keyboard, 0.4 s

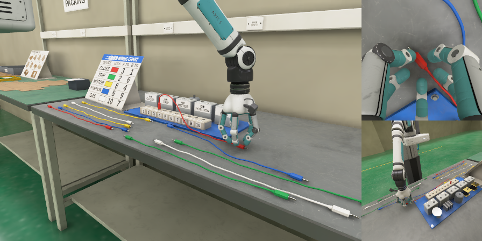R 192 274 707, 6 100 -6, -69 8 72, 38, tips 0 -27 146, 26 -8 146, 16 22 146, -16 22 146, -26 -9 146. Camera 302, 0 29 96, 100 -2 0

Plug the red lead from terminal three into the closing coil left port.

> a1 f13 x5 thumb 0 -1 0 index -4 1 0 middle -3 -3 0 ring 2 -5 0 little 4 2 0
